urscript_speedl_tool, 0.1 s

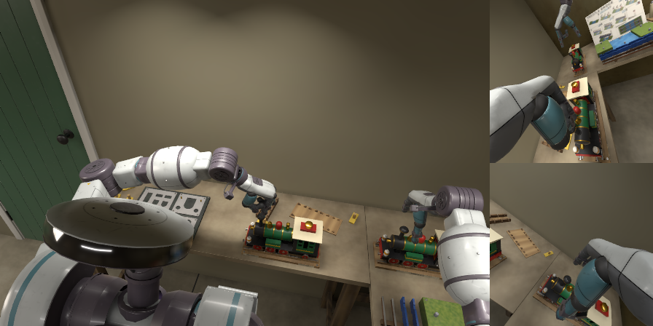R 546 852 715, 0 100 0, 11 0 99, 72, tips 21 -3 154, 22 123 155, 9 55 93. L 66 889 790, 4 100 0, -99 4 -16, 0, tips 30 -55 100, 26 -60 154, 8 -54 93. Base. Camera 1115, 0 64 77, 100 -1 0

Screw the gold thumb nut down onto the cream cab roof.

speedl(in_tool([0.160, 0.048, -0.020, -0.02, -0.02, -1.29]), a=5) # right
rq_move(127) # right
set_thumb([0.001, 0.018, 0.005]) # right
set_index([0.001, -0.034, 0.003]) # right
set_middle([0.000, 0.000, 0.000]) # right
speedl(in_tool([0.076, 0.105, -0.121, 0.53, 0.11, -0.44]), a=5) # left
rq_move(255) # left
set_thumb([0.000, 0.000, 0.000]) # left
set_index([0.000, 0.000, 0.000]) # left
set_middle([0.000, 0.000, 0.000]) # left
set_base([0.000, 0.000, 0.00])
